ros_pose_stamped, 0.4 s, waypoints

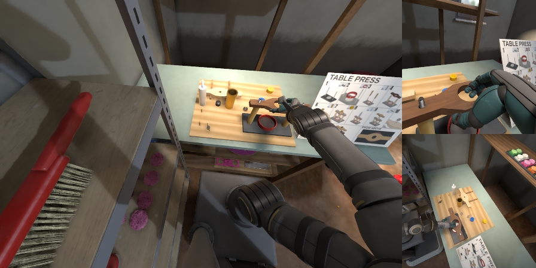R 420 -96 976, 52 37 -77, 67 -74 9, 42, tips 13 12 105, 17 67 106, 4 67 105. Base. Camera 6 167 1393, 51 6 -86, 12 -99 0
pose: {position: {x: 0.4203, y: -0.0963, z: 0.9756}, orientation: {x: -0.873, y: -0.351, z: -0.328, w: 0.082}}
gripper: {position: 0.0424}
thumb: {thumb_x: 0.0129, thumb_y: 0.0116, thumb_z: 0.1045}
index: {index_x: 0.0174, index_y: 0.0665, index_z: 0.1056}
middle: {middle_x: 0.0040, middle_y: 0.0665, middle_z: 0.1054}
base: {forward: 0.0000, left: 0.0000, turn_left: 0.000}

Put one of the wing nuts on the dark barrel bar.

pose: {position: {x: 0.4176, y: -0.0979, z: 0.9845}, orientation: {x: -0.876, y: -0.346, z: -0.325, w: 0.085}}
thumb: {thumb_x: 0.0133, thumb_y: 0.0113, thumb_z: 0.1045}
index: {index_x: 0.0174, index_y: 0.0675, index_z: 0.1055}
middle: {middle_x: 0.0040, middle_y: 0.0664, middle_z: 0.1054}
base: {forward: -0.0001, left: 0.0001, turn_left: 0.000}
